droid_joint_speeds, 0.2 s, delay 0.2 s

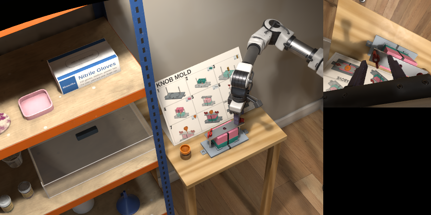R joints 28 101 -79 112 -76 96 -87, 625 217 129, -1 -1 -100, 12 99 -1, 50. Torso joints 605. Base. Camera 405 1450 1611, 28 -61 -75, -94 -32 -9

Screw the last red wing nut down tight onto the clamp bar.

[0.01, -0.01, -0.01, 0.02, -0.01, -0.01, 0.01, 0.55, 0.000, 0.000, 0.000, 0.00]
